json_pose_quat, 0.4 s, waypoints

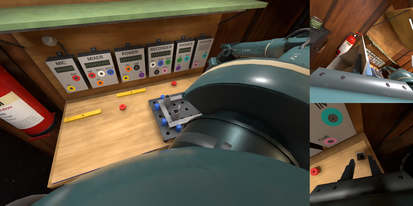R 254 -800 109, 34 -33 -88, -69 -72 0, 40. L 293 539 409, 70 -71 -1, -62 -62 48, 3. Base. Head -49 48. Camera 81 -59 551, 44 -50 -74, -75 -66 0
{"right": {"position": [0.254, -0.800, 0.109], "rotation": [0.094, 0.900, -0.359, 0.229], "gripper": 0.040}, "left": {"position": [0.293, 0.539, 0.409], "rotation": [0.424, 0.702, -0.102, 0.563], "gripper": 0.003}, "base": [0.000, 0.000, 0.000], "head": [-0.850, 0.840]}

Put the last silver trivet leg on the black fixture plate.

{"right": {"position": [0.268, -0.813, 0.075], "rotation": [0.092, 0.900, -0.357, 0.231]}, "left": {"position": [0.293, 0.539, 0.410], "rotation": [0.428, 0.698, -0.100, 0.566], "gripper": 0.000}}
